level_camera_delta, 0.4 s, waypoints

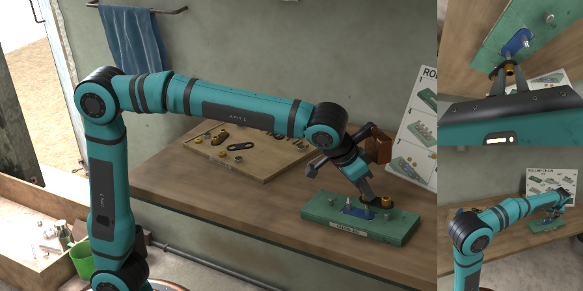R 232 858 1298, 38 92 12, -29 0 96, 20. Camera 1809, -7 46 88, 99 14 0

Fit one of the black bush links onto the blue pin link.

R500515501500500500480
